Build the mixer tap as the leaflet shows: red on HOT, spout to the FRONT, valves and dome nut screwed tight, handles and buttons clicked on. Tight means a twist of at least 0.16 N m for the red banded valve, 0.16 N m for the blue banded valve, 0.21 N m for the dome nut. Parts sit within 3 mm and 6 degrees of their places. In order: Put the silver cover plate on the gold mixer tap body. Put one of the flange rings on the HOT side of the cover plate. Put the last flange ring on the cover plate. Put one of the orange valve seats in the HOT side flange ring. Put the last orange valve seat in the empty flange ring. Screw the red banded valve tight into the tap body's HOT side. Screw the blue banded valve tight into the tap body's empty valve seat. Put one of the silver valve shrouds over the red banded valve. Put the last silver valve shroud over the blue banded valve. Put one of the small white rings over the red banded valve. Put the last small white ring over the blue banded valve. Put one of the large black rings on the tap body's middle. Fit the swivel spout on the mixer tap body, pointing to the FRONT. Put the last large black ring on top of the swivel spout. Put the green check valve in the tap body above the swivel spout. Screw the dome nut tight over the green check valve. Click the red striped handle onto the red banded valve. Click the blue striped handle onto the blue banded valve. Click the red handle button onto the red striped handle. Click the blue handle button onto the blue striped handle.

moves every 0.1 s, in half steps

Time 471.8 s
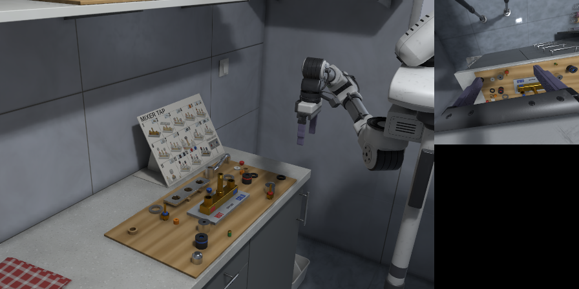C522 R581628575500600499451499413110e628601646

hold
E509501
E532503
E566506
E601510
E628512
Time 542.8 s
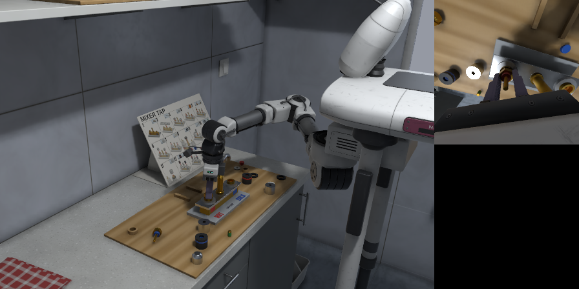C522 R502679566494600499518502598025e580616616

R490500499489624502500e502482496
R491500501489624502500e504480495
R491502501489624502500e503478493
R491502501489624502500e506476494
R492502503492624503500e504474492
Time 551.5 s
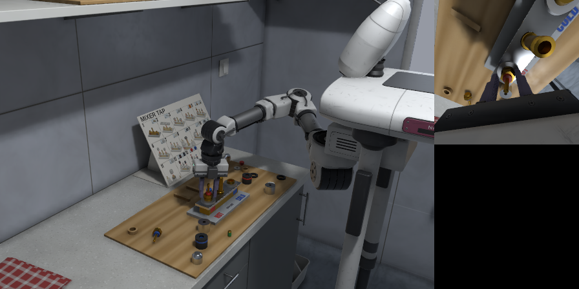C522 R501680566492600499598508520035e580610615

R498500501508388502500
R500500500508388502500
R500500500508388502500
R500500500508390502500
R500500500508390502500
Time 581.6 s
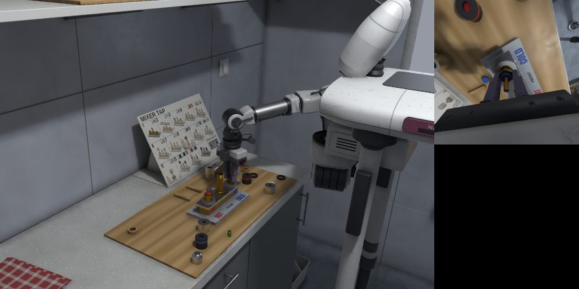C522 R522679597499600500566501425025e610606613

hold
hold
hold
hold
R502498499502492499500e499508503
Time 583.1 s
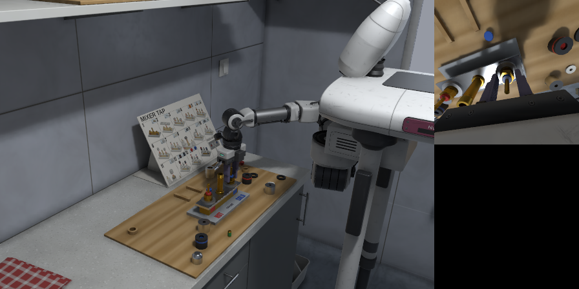C522 R522679597499600500555500584035e610619616

R500500500500376500500
R500500500500376500500
R500498500500376500500
R500500500500378500500
R500500500500378500500
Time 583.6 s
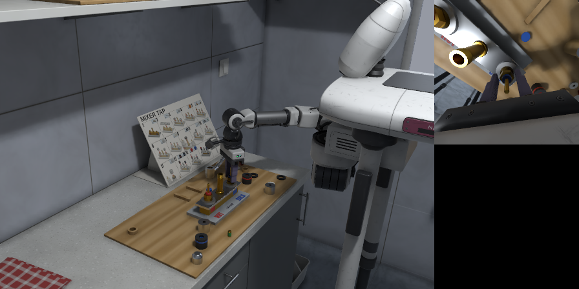C522 R522679597499600500451500587035e610626617

R500500500500376500500
R500500500500376500500
R500500500500376500500
R500500500500376500500
R500498500500376500500
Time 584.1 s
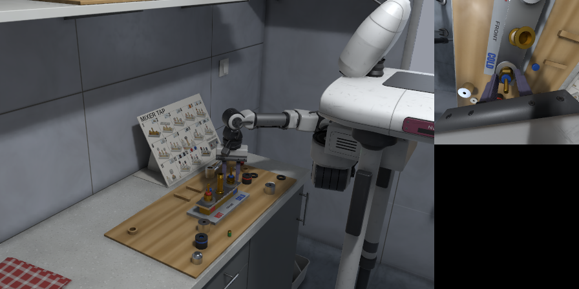C522 R522679597499600500400499508035e609631618

R500498500501376502500
R500500500501376502500
R501500502500376500500
R501500502502384499465
R500500500500424500500
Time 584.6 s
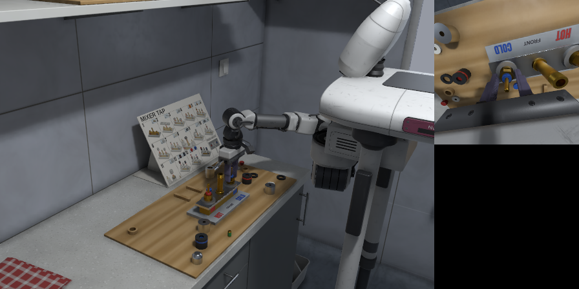C522 R522679597499600500447499415035e609634618

hold
hold
hold
hold
R500500500502508499500
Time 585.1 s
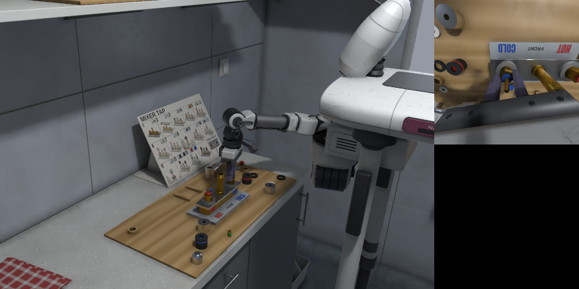C522 R522679597499600500467499405025e609635618

R500500500500548500500e505458497
R500500500500592500500
R500500500500618500500
R500500500500624500500
R499500498500624500500
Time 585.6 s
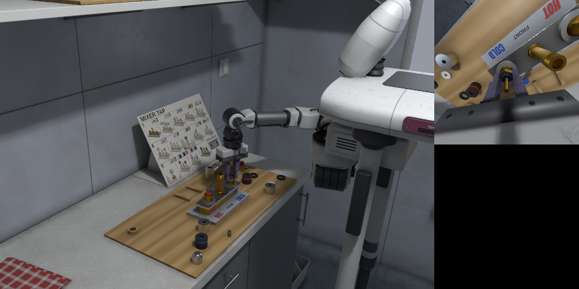C522 R522679597499600500412499453025e610626617

R499500498500624500500
R499500498500624500500
R499500498500624500500
R499500498498624501500
R499500498498624501500
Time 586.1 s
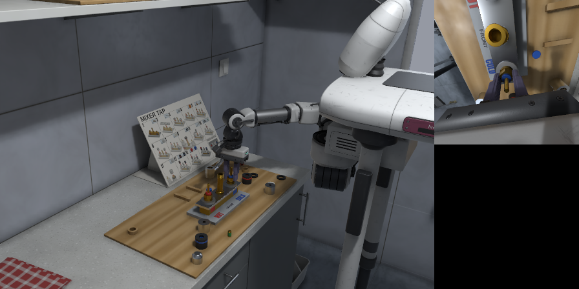C522 R522679597499600500418499557025e611620616

R499500498500624500500
R497500499498624501500e501488497
R497500499498624501500e502496499
R497500499500624500500
R497500499500624500500
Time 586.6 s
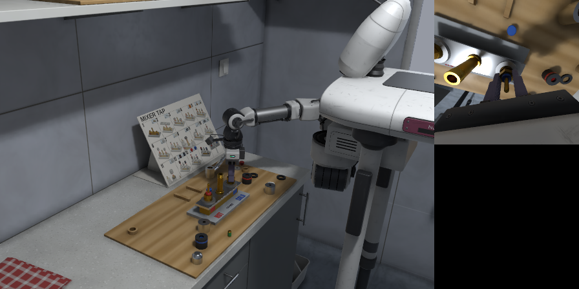C522 R522679597499600500513500599025e611615615

R497500499498624501500e498476494
R497500499498624501500
R497500499500624500500
R497502499500624500500
R497502499498624501500e498482494
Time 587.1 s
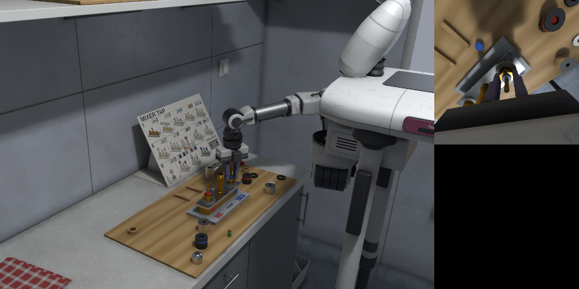C522 R522679597499600500594500534025e610607613

R497502499500624500500e502496499
R497500499500624500500e501516504
R499502498500624500500
R499502498500616500500e498488497
R500502500500574500500
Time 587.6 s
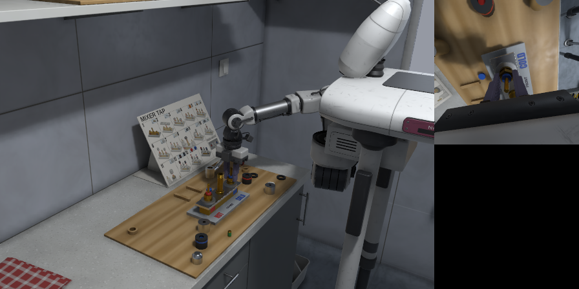C522 R522679597499600500575501434025e610606613

R500500500500530500500
hold
hold
R499500498500500500510
hold
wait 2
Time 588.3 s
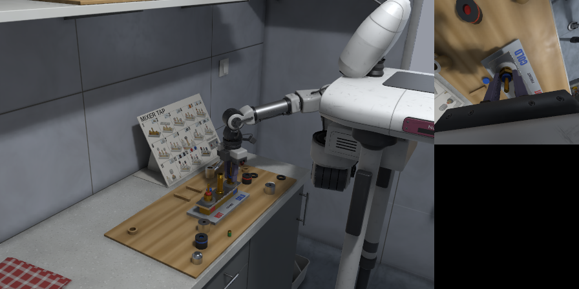C522 R522679597499600500565501424028e610605612

hold
hold
R501500502500492500500
R501500502500452500500
R500500500500406500500
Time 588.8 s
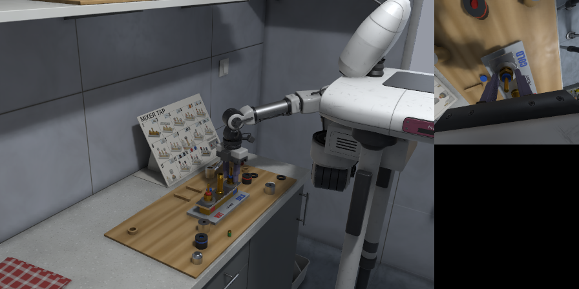C522 R522679597499600500580500440035e610606613

R500500500500382500500
R498500501500376500500
R498500501500376500500
R500500500500376500500
R500500500500376500500
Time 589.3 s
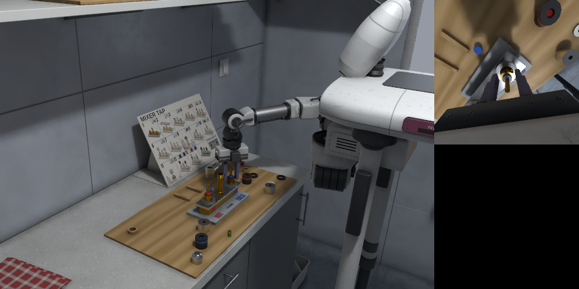C522 R522679597500600500590500543035e610614615

R500502500500376500500
R500500500500376500500e500534507
R500500500500376500500
R500500500500376500500
R500500500500376500500
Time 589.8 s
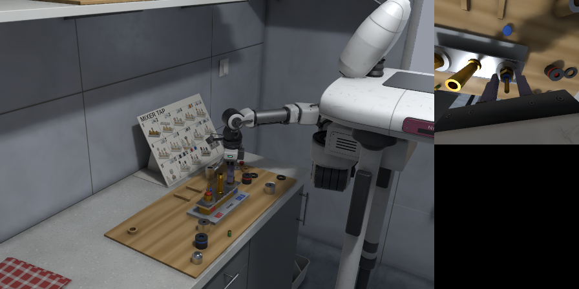C522 R522679597500600500503500600035e610622617

R500500500498376501500
R500500500498378501500
R500500500500378500500
R500500500501376502500
R500500500501376502500
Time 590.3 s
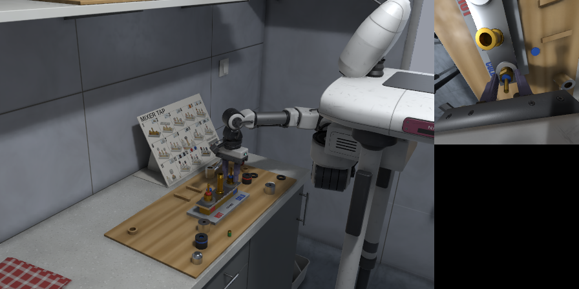C522 R522679597499600500413499549035e610627617

R501500502500376500500
R500500500502376499500
R500502500500376500500
R500500500500376500500
R500500500500376500500
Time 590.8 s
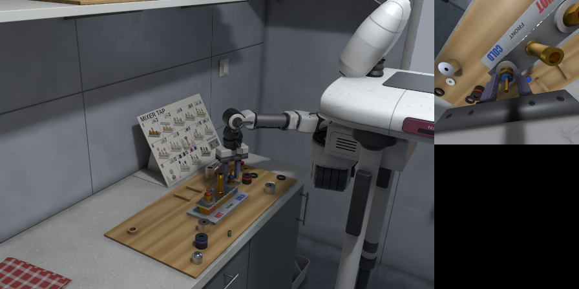C522 R522679597499600500416499446035e610632618

R500500500500376500500
R500500500500384500465
R498500501500426500500
R500500500500470500500
hold
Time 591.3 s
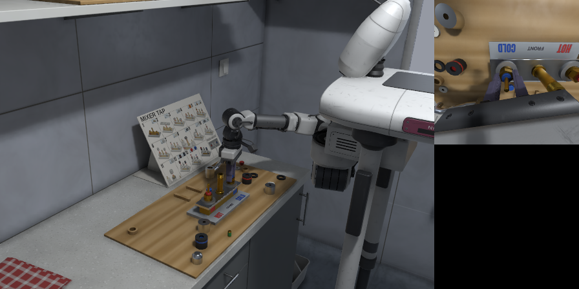C522 R522679597499600499467499405026e609634618

hold
hold
R500500500500508500500
R500500500500548500500e500500500
R500500500500594500500
R500500500500618500500
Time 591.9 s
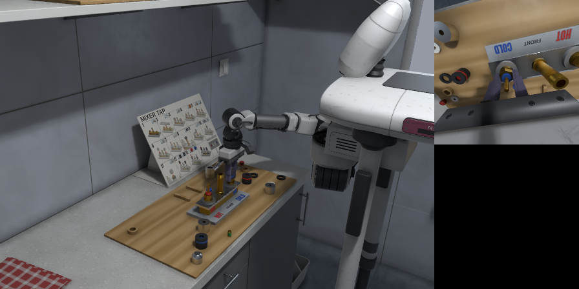C522 R522679597499600500439499421025e609634618

R502500499500622500500
R500500500500624500500
R499500498499624498500e500488500
R499500498500624500500
R499500498500624500500
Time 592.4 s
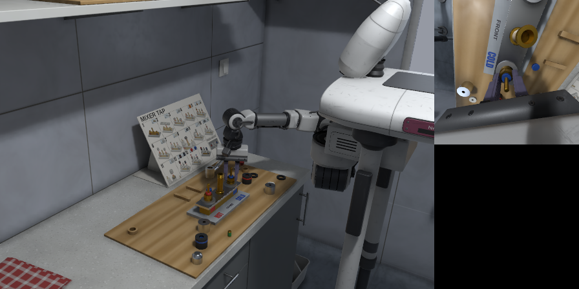C522 R522679598499600500401499517025e610630618

R499500498500624500500
R499500498500624500500
R496500498498624501500e499484498
R496500498498624501500
R496500498498624501500
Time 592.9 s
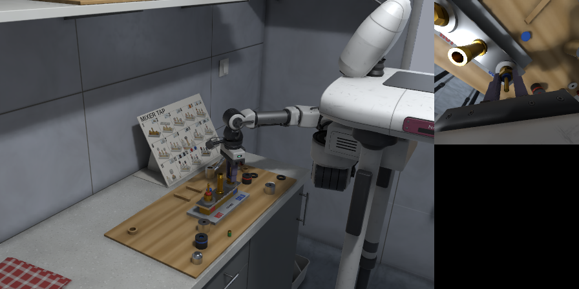C522 R523679597499600500459499591025e610624617

R497500499498624501500
R497500499498624501500
R496500501498624501500e498482497
R496502501498624501500
R496502501498624501500
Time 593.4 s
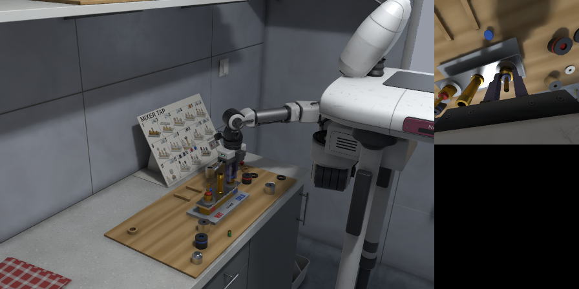C522 R523679597500600500570500571025e610618616

R496502501500624500500
R497502502500624500500
R498502501500624500500
R498502501500624500500e500474493
R498502501500624500500
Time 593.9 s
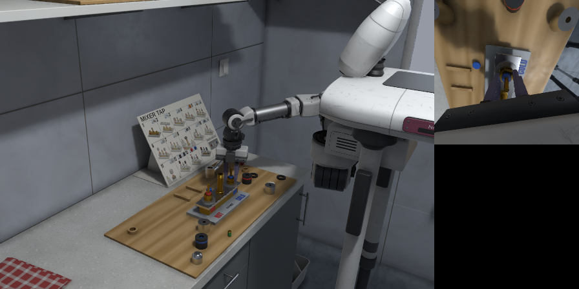C522 R522679597499600500596501470025e610610614

R498502501500616500500
R500502500500576500500
hold
R500502500500506500500
hold
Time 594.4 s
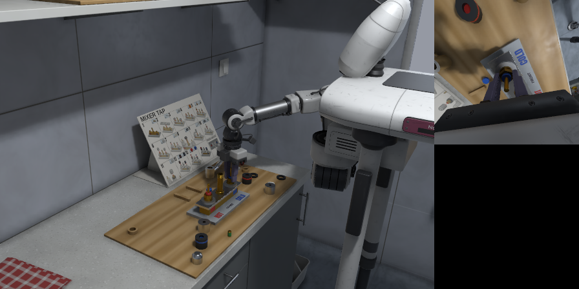C522 R522679597499600500565500424025e610606613

hold
R500502500500498500510
hold
hold
hold
R500500500500492500500
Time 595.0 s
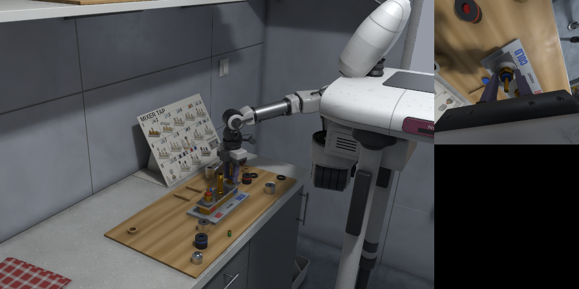C522 R522680597499600500565500424035e610606613

R500498500500456500500
R500498500500416500500
R500500500500394500500
R500500500500390500500
R500500500501388502500e504536509
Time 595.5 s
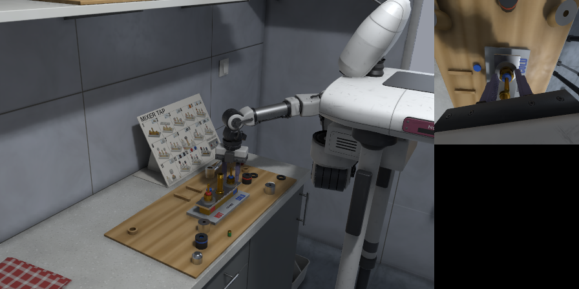C522 R522680597500600500598500482035e610611614

R500500500501388502500
R498500501500388500500
R501500502500388500500
R500500500500390500500
R500500500500390500500
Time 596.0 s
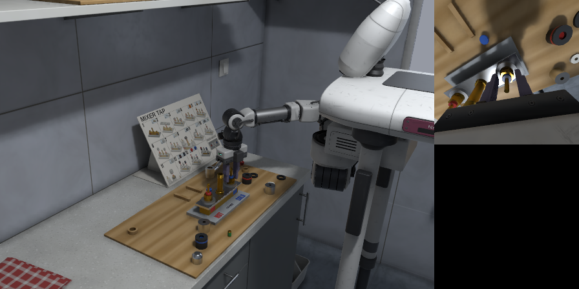C522 R522680597499600500569501572035e611618616

R500500500500388500500
R500502500500388500500
R500500500501388502500
R500500500501388502500
R501500502500390500500e498528504
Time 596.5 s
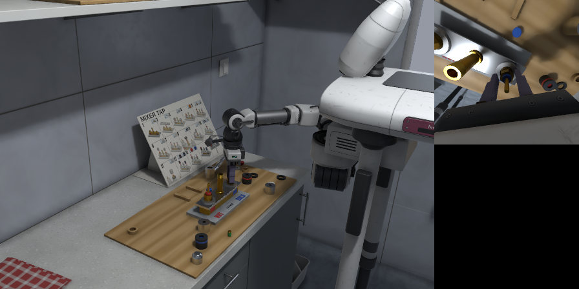C522 R522680597499600500478500598035e610624617

R500500500500396500465
R500500500500432500500
hold
R500500500
R498500501500508500500
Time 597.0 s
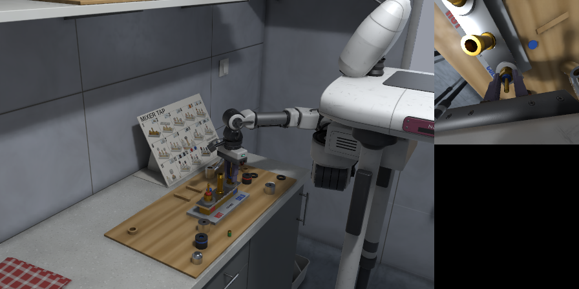C522 R522680597499600500434500576025e610627617

R500500500500544500500
R500500500500584500500
R500500500500608500500
R500500500500614500500
R500500500499614498500
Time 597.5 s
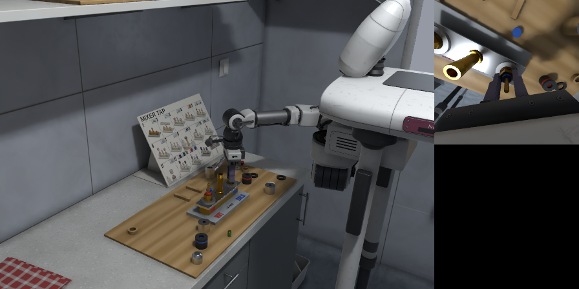C522 R522680597499600500497500600025e611623617

R500500500499612498500
R500500500500612500500e499480496
R500500500500614500500
R499500498499614498500
R499500498500612500500
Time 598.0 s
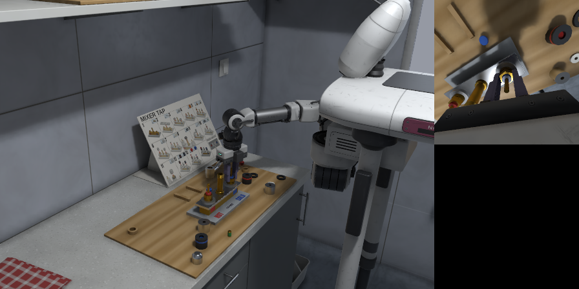C522 R522680597499600500583500556025e611617616

R499500498500612500500
R499500498498612501500e501478494
R499500498498614501500
R499500498500610500500
R499500498500596500500
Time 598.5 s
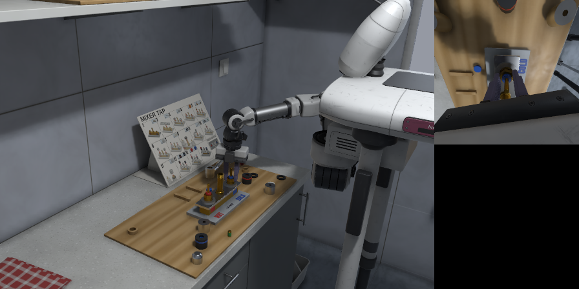C522 R522680597499600501593501462025e610610614

R499500498498578501500e499486496
R499500498498546501500
hold
R499500498500504500500
hold
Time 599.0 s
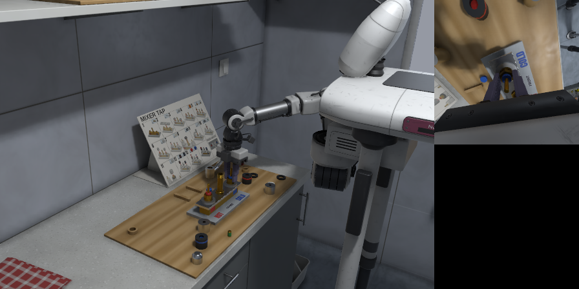C522 R522680597499600500574501433025e610608613

hold
R499500498498502501511
hold
hold
hold
hold
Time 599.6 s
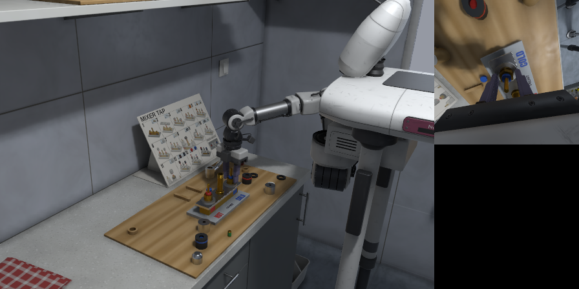C522 R522680597499600500573501432036e610608613

hold
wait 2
R500476500
R499450498
R496424491500494500500e498474489
R489416476502484499518e487498502
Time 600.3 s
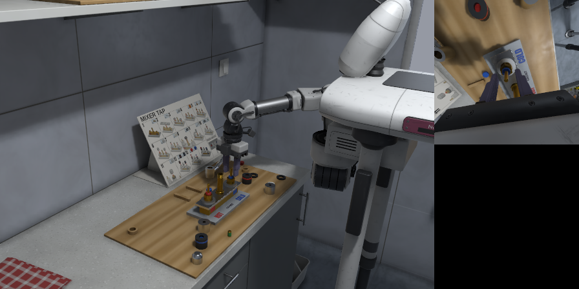C522 R522671597499600500574501433036e611604612

R475430440502456499500e457510511
R461458404500428500500e426512515
R453484380499412498500
R450502377499410498500
R450516380500412500500
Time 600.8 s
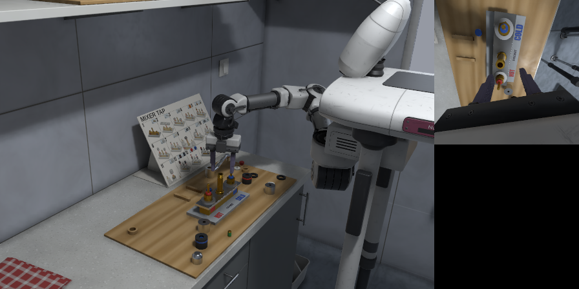C522 R512661573500600500599500485054e592606614

R452530383500414500500
R454548389500418500500e376536490
R456564397498424501500e382546484
R465580418498438501500
R476586442498456501500
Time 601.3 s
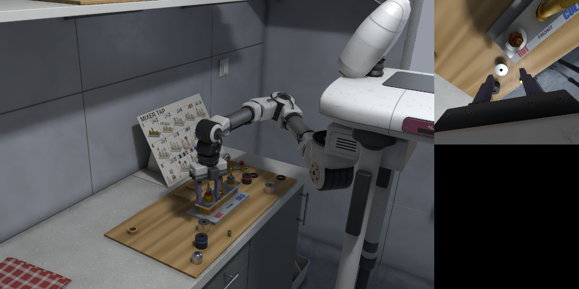C522 R501674546500600500586500552054e562614612

R489572469500478500500
R496548486
R499524498
R500512500498500501500
hold
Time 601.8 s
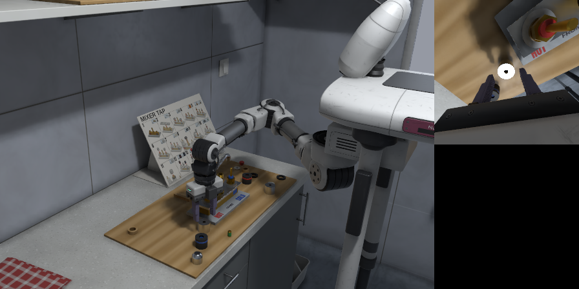C522 R499686542500600500580500560054e557619611

hold
hold
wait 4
R497510499
R497518499
R497528499
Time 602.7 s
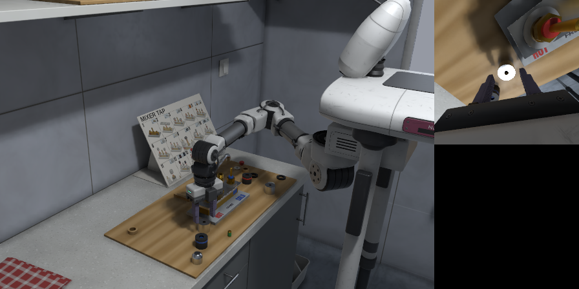C522 R499688542500600500580500560054e556621611

R498530501
R500530500
R499526498
R502516499
R500506500
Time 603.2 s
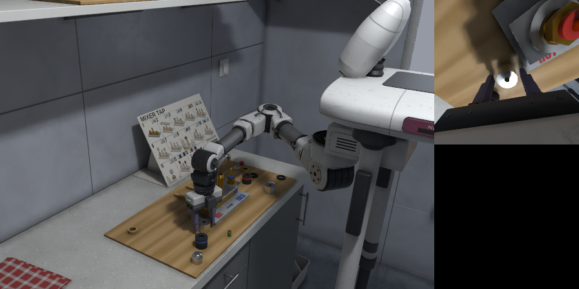C522 R499694542500600500580500560054e555624611

hold
R500500500500500500460
R500500500500500500460
R500500500500500500460
R500500500500500500460
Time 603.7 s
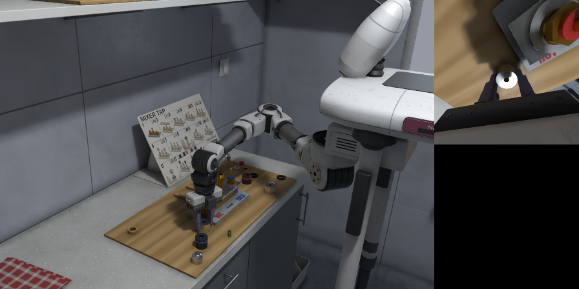C522 R499695542500600500580500560039e556624611

R500500500500500500490
R500500500500500500490
R500500500500500500490
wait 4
R500476500
R499446503
R502410513
R503388527e534454504
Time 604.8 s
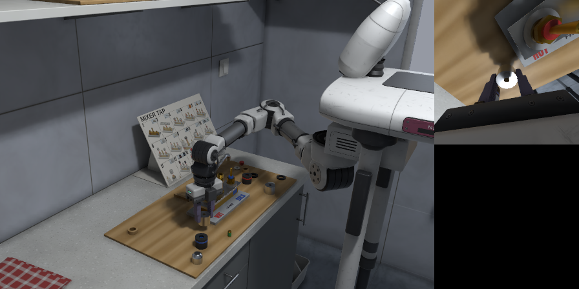C522 R499685543500600500580501560039e558619611

R506382546e549456509
R508390564e557464510
R511414586
R510446596
R508496574
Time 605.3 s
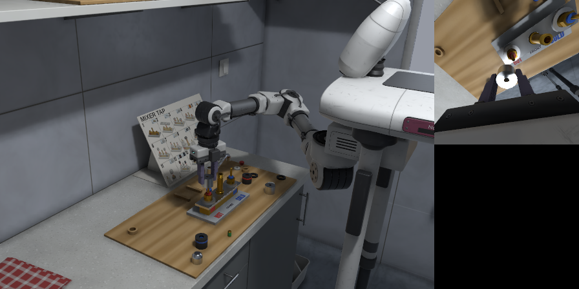C522 R501660561500600499580501560039e573611614

R503536541
R500550514
R501540504
R500524500
R500510500
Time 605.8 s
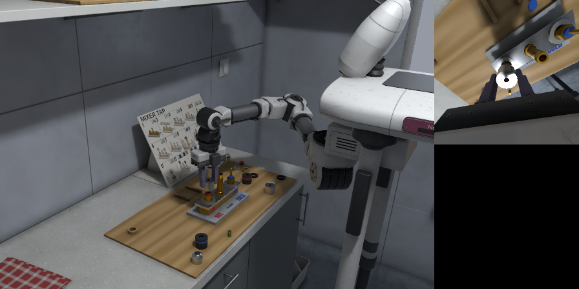C522 R501669566500600500580500560039e576616616

R500504500
hold
hold
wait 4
R499504498
R501508497
